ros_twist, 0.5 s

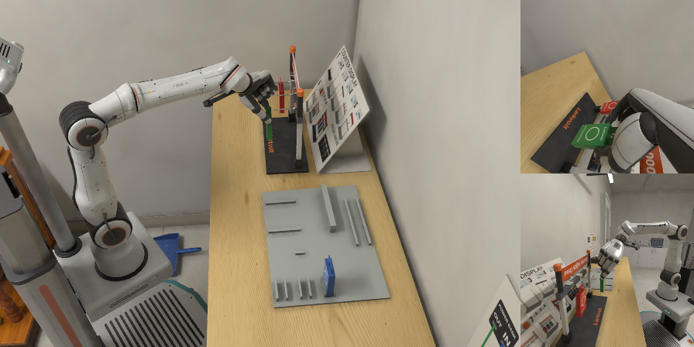R 662 1 213, 41 -27 -87, 56 83 0, 33, tips 21 29 176, 21 102 178, 9 64 89, -14 61 80, -31 59 72. Base. Camera -112 -1056 1168, 42 60 -68, 80 -60 -3

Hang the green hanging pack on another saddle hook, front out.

twist: {linear: {x: 0.019, y: -0.013, z: -0.003}, angular: {x: 0.00, y: -0.01, z: 0.00}}
gripper: {position: 0.018}
thumb: {thumb_x: 0.000, thumb_y: 0.000, thumb_z: 0.000}
index: {index_x: 0.000, index_y: 0.000, index_z: 0.000}
middle: {middle_x: 0.000, middle_y: 0.000, middle_z: 0.000}
ring: {ring_x: 0.000, ring_y: 0.000, ring_z: 0.000}
little: {little_x: 0.000, little_y: 0.000, little_z: 0.000}
cmd_vel: {linear: {x: 0.000, y: 0.000}, angular: {z: 0.000}}
